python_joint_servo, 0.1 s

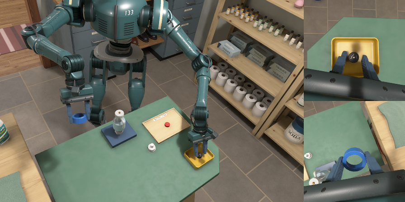R joints 91 19 -80 69 -109 78 -159, 647 -77 293, 44 11 -89, 45 -88 11, 52. L joints 46 49 -54 64 -131 58 38, 590 466 34, 40 18 -90, 40 -92 0, 38. Torso joints 448. Base. Camera 1240 127 1038, -69 7 -72, -2 99 11
right.servo_j([1.580, 0.336, -1.394, 1.210, -1.901, 1.360, -2.768])
right.gripper.move(0.052)
left.servo_j([0.811, 0.862, -0.934, 1.125, -2.282, 1.013, 0.665])
left.gripper.move(0.038)
torso.move(0.448)
base.move(0.000, 0.000, 0.000)

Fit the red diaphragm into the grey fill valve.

right.gripper.move(0.043)
left.servo_j([0.803, 0.923, -0.927, 1.265, -2.277, 1.087, 0.718])
left.gripper.move(0.042)
